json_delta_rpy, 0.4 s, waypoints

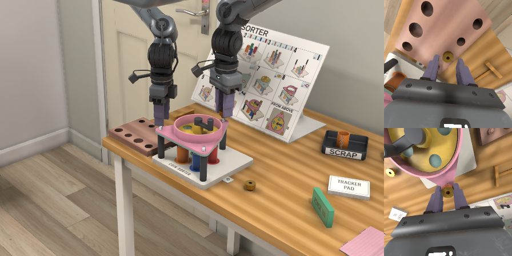R 307 1 125, 0 0 -100, 26 97 0, 28. L 248 205 48, 0 0 -100, 87 49 0, 42. Base. Camera -777 -927 770, 64 63 -44, 70 -71 2

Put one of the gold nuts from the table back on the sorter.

{"right": {"position": {"x": -0.7, "y": -0.4, "z": -8.6}, "grip": 0.00}, "left": {"position": {"x": 0.0, "y": 0.1, "z": 0.0}}, "base": {"forward": 0.0, "left": 0.1, "turn_left": 0.0}}
